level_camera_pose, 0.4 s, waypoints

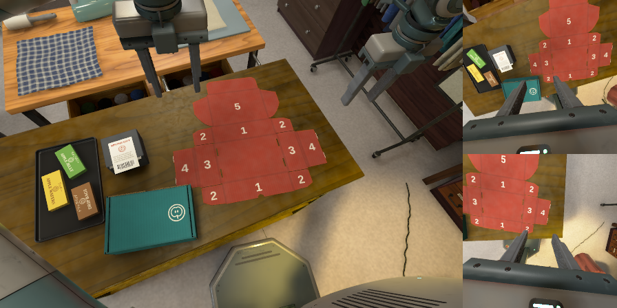R 339 446 369, 0 100 -1, 98 0 21, 60. L -90 382 326, 0 100 -1, 98 0 21, 67. Base. Camera 781, 5 91 42, 100 -5 0
R585612342500600499598500521060 L477595331500600499598500521067 B500500500

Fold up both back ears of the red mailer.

R576637351500600500598500521013 L480624336500600500598500521027
